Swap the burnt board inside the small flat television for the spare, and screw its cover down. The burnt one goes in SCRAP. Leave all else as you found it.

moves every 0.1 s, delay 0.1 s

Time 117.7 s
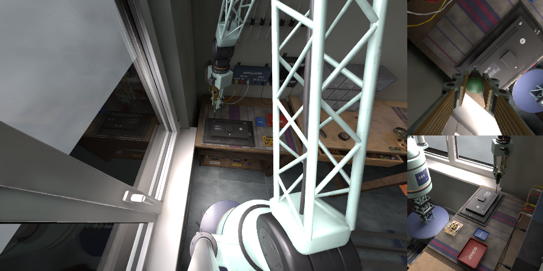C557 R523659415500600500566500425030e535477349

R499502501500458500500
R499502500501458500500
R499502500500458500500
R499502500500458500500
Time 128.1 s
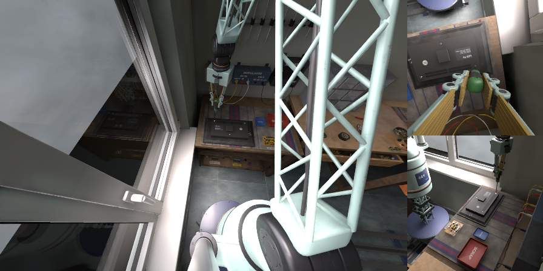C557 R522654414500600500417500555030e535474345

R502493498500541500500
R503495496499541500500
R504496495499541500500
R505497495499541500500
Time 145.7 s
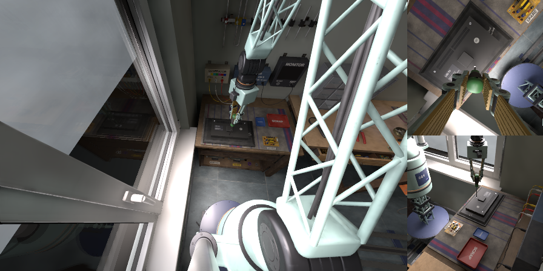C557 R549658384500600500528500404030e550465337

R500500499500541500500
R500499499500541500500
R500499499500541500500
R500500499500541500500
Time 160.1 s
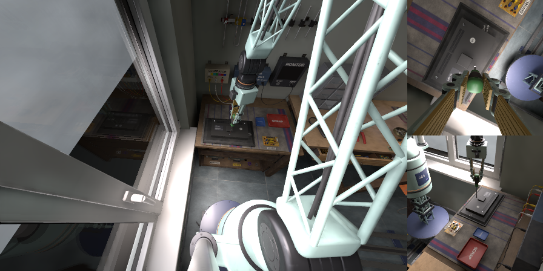C557 R548657384500600500513500401030e551465336

R500500500500542500500
R500500499500542500500
R500500499500541500500
R500500499500541500500
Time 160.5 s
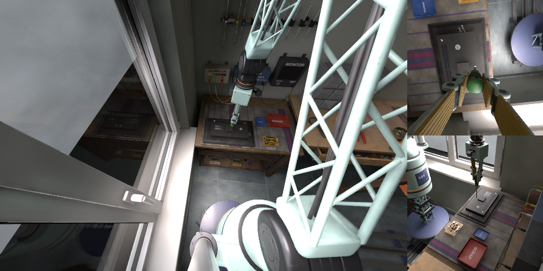C557 R548658384500600500453500412030e551465336

R500500499500541500500
R500500499500541500500
R499501499500542500500
R499503500500531500500
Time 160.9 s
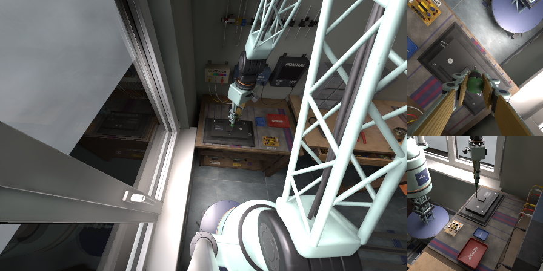C557 R548658383500600500410500456030e550465336

R500505500500511500500
R500505500500490500500
R501502500500472500500
R501502500500462500500
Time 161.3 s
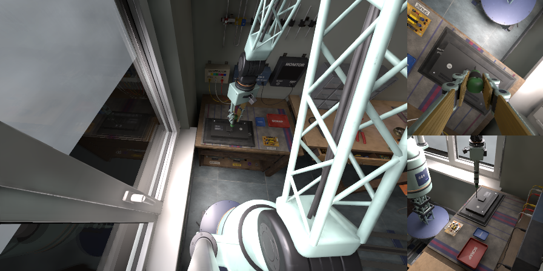C557 R548659383500600500414500449030e551466337

R501502500500459500500
R500502500500458500500
R500502501500458499500
R500502501500458499500
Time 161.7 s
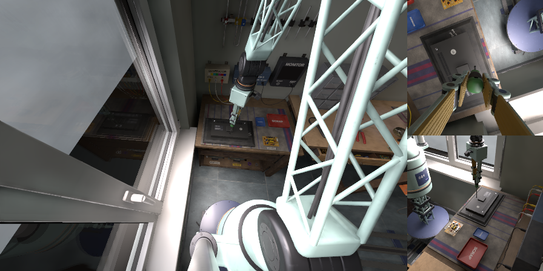C557 R548659383500600500452500412030e551466337

R500502501500458500500
R501502500500458500500
R500502501500458500500
R500502501500458500500
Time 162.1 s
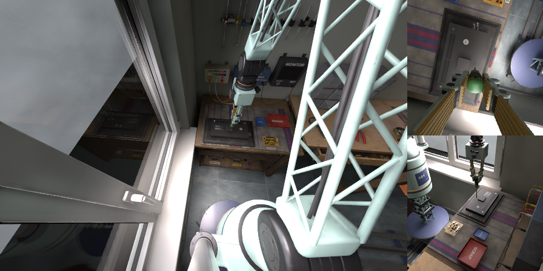C557 R549659384500600500519500402030e551466338

R500502501500458500500
R500502501500458500500
R499502500501458500500
R499502500501458500500
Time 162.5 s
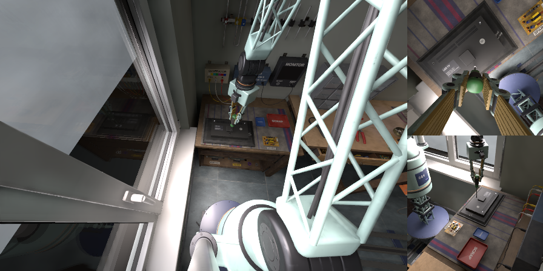C557 R548659384500600500573500431030e550466337

R499502501500458500500
R499502501500458500500
R499502500500458500500
R499502500501458500500
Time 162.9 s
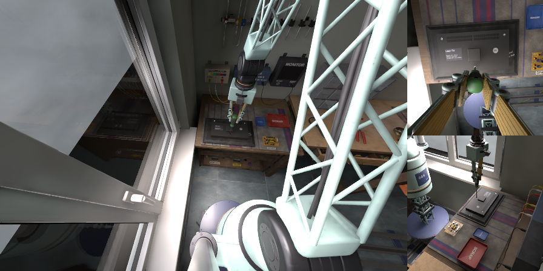C557 R548659384500600500599500486030e550466338

R499502500500458500500
R500502500500458500500
R500502500500458500500
R500502500500458500500
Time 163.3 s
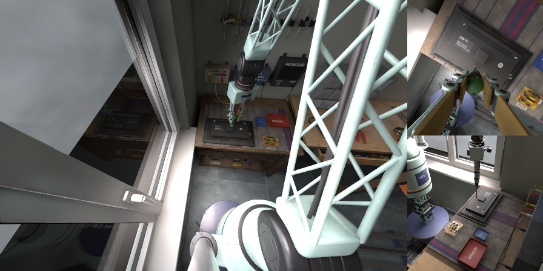C557 R548659384500600500589500546030e550466337

R499502500500458500500
R499502499500457500500
R500502499500457500500
R500502499500458500500
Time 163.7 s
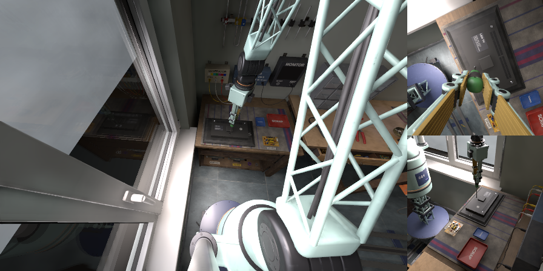C557 R548659384500600500545500589030e550466337

R500502499500458500500
R500502499500458499500
R500502499500458499500
R500502499500458500500
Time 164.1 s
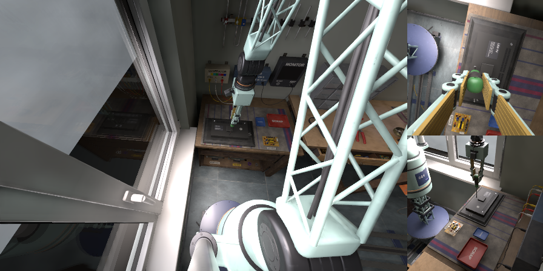C557 R548659384500600500493500600030e550466337

R500502499500461500500
R500502500500475500500
hold
hold
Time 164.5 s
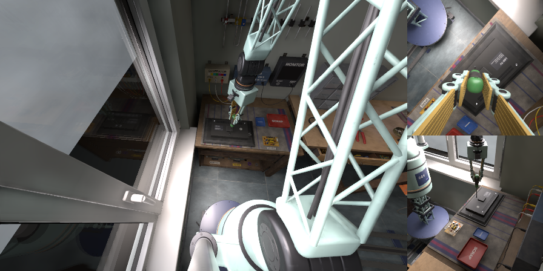C557 R548659383500600500451500587030e550466337

hold
R500499500
R500496500500502500500
R500495500500517500500
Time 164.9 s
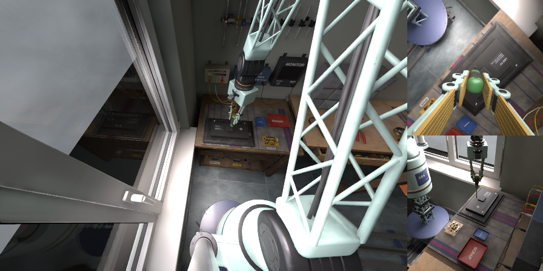C557 R548658383500600500452500588030e550465336

R500497500500533500500
R500500501500540500500
R500500501500541500500
R500500501500541500500
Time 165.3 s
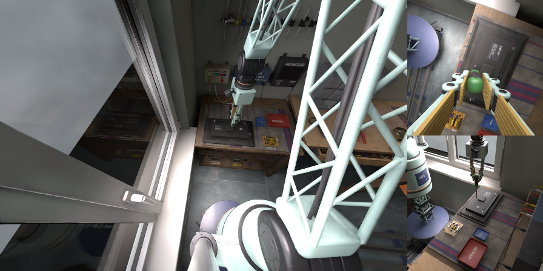C557 R548657383500600500505500600030e550465336

R500499501500541500500
R500500501500541500500
R500500501500541500500
R500500501500542500500
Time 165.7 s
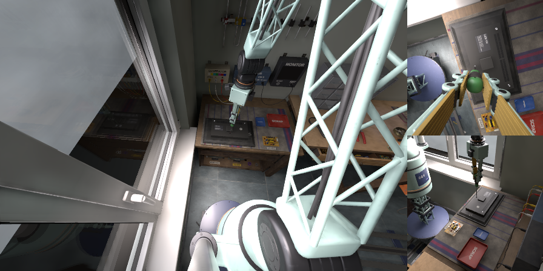C557 R548657384500600500562500579030e550465336

R501499501500542500500
R501499500501541500500
R501500500501541500500
R500500500500541500500
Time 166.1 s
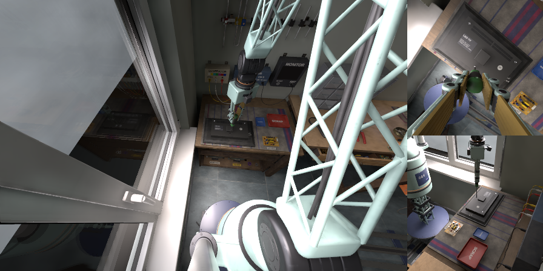C557 R548657384500600501596500528030e550465336

R500500500499542500500
R501500500500542500500
R501500500500541500500
R501500500500541501500
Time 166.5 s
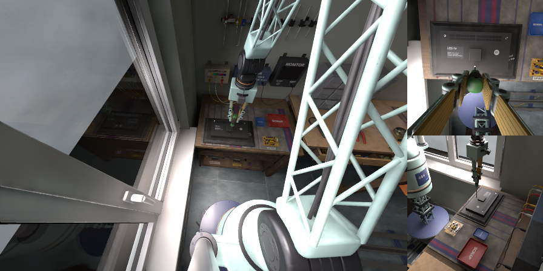C557 R548657384500600500594500466030e550465336

R501500500500541500500
R501499500500542500500
R500499500500541500500
R500500499500541500500
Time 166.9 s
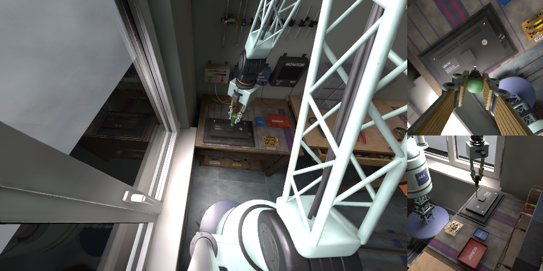C557 R549657384500600500557500418030e551465336

R500500499500542500500
R500500499500542500500
R500500499500541500500
R500500500500541500500
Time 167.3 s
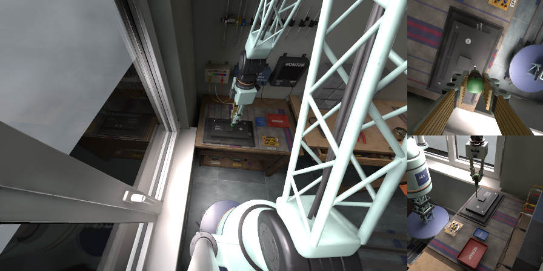C557 R548657384500600500498500400030e551465336

R500499499500541500500
R500499499500541500500
R500500499500542500500
R500500499500542500500
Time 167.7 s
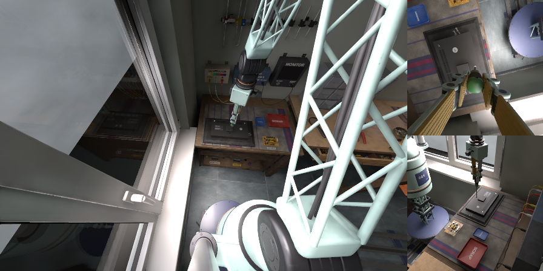C557 R548657383500600500439500420030e551465336

R500501499500541500500
R499501500500541500500
R499503500500530500500
R500505500500511500500
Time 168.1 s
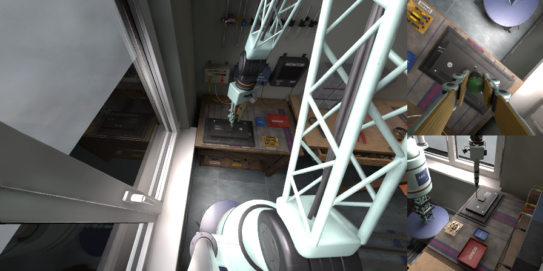C557 R548658383500600500406500465030e550465337

R500505500500490500500
R500502500500472500500
R501502500500462500500
R501502500500459500500
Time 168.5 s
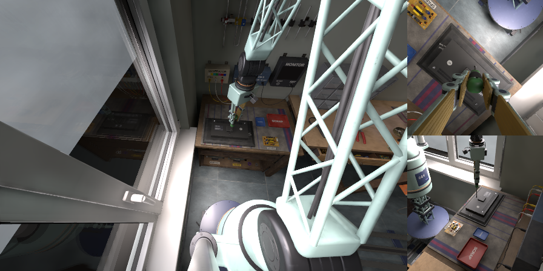C557 R548659383500600500423500437030e551466337

R501502500500458500500
R500502500500458499500
R500502501500458499500
R500502501500458500500
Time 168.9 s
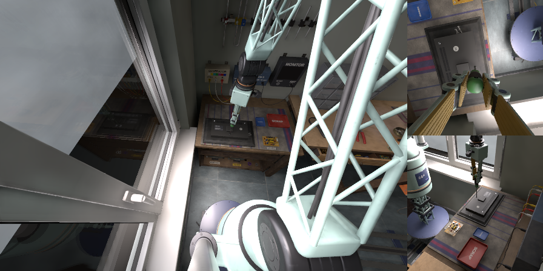C557 R548659384500600500473500404030e551466337

R501502501500458500500
R500502500500458500500
R500502501500458500500
R500502501500458500500
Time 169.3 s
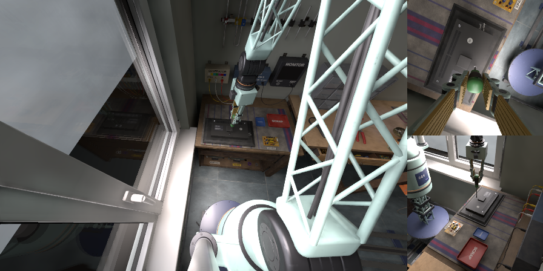C557 R548659384500600500527500404030e551466337

R500502501500458500500
R499502500500458500500
R499502500500458500500
R499502500501458500500
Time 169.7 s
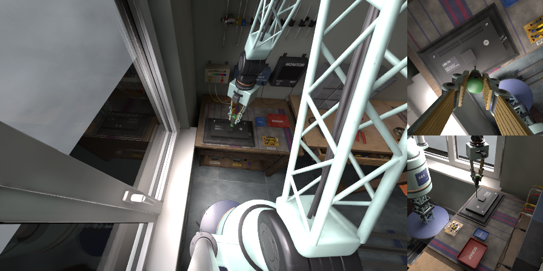C557 R548659384500600500582500443030e550466337

R500502501500458500500
R499502501500458500500
R499502500500458500500
R499502500500458500500
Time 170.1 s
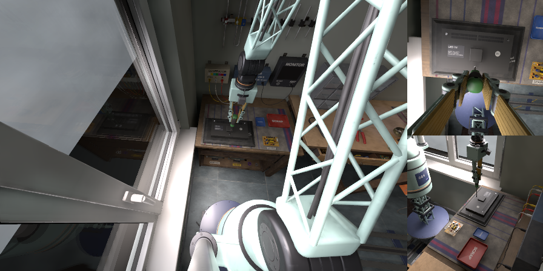C557 R548659384500600500600500501030e550466337

R499502500500458500500
R499502500500458500500
R499502499500458500500
R500502500500458500500
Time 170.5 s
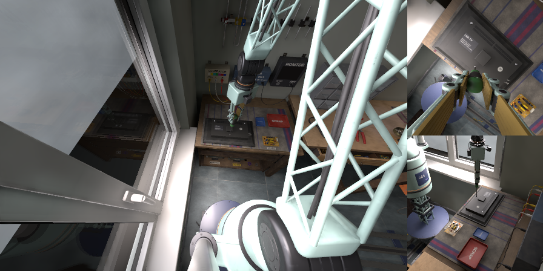C557 R548659384500600500581500559030e550466337

R500502500500458500500
R500502499500458500500
R499502499500458500500
R499502499500458500500
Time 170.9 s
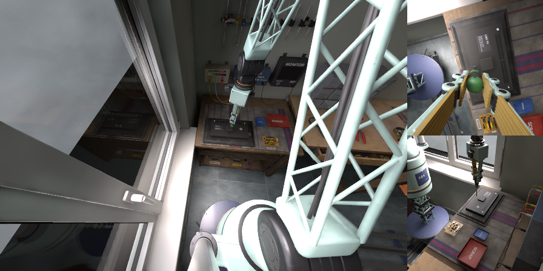C557 R548659384500600500531500595030e550466337

R500502499500458500500
R500502499500458500500
R500502500500458500500
R500502499500461500500
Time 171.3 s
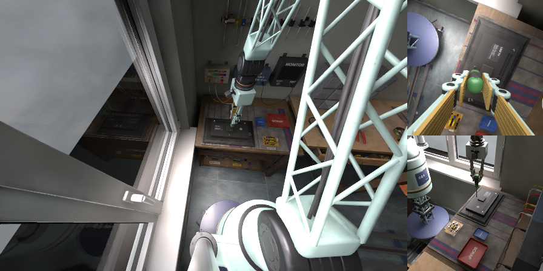C557 R548659384500600500470500595030e550465337

R500502499500475500500
hold
hold
hold
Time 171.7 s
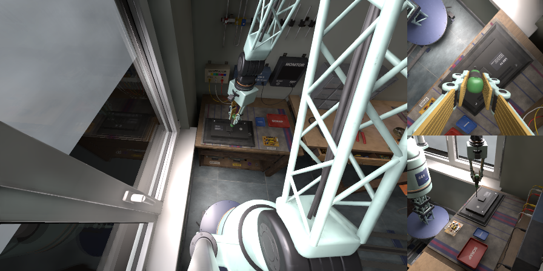C557 R548659383500600500451500587030e550465337

R500499500
R500496500500502500500
R500495500500517500500
R500497500500533500500
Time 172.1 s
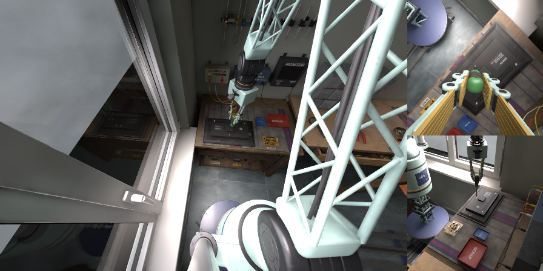C557 R548657383500600500460500591030e550465336

R500500501500541500500
R500500501500541500500
R500499501500541500500
R500499501500541500500
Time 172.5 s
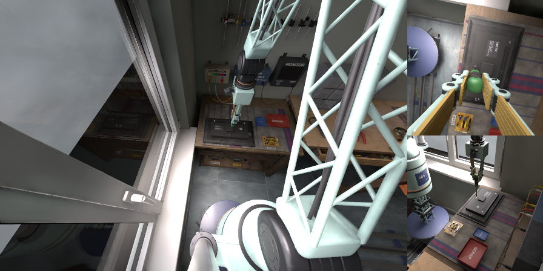C557 R548657384500600500520500598030e550465336

R500500501500541500500
R500500501500541500500
R500500501500541500500
R501500501500542500500
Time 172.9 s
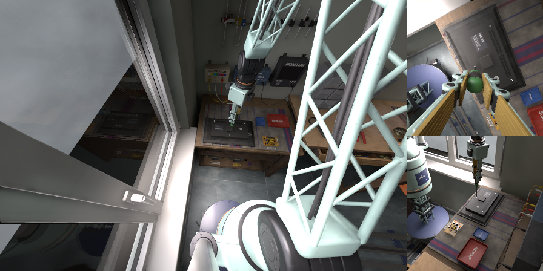C557 R548657384500600500573500568030e550465336

R501500501500542500500
R501500500500541500500
R500500500500541500500
R500500500501541500500
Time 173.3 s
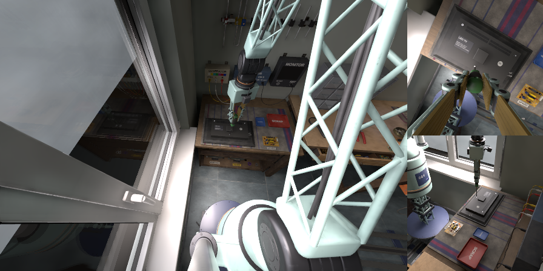C557 R548657384500600500599500512030e550465336

R501499500500541500500
R501499500500542500500
R501500500500542500500
R501500500500541500500
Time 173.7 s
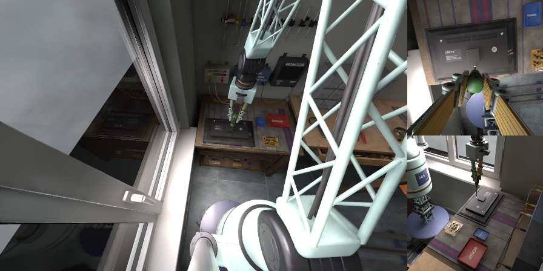C557 R548657384500600500591500459030e550465336

R501500500500541500500
R500500499500541500500
R500500499500542500500
R500499499500542500500
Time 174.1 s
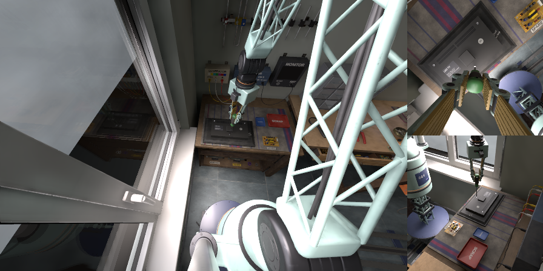C557 R548657384500600500543500410030e550465336

R501499500500542500500
R500500499500542500500
R500500499500541500500
R500500499500541500500
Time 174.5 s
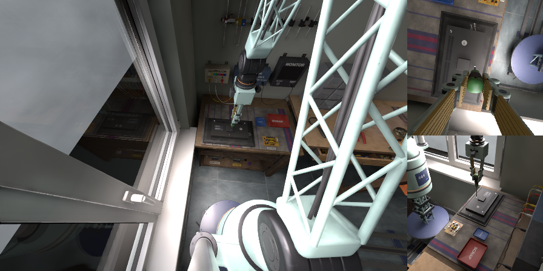C557 R549657383500600500482500402030e551465336

R500500499500541500500
R500500500500541500500
R499500500500541500500
R499500499500542500500
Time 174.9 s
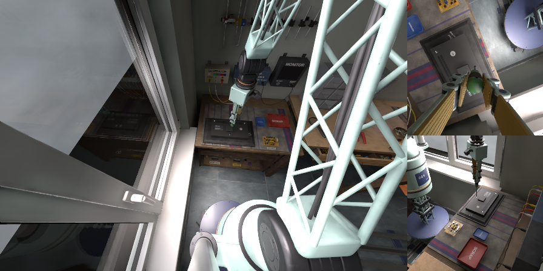C557 R548657383500600500428500431030e551465336

R499501499500542500500
R500503500500530500500
R500505500500511500500
R500505500500490500500
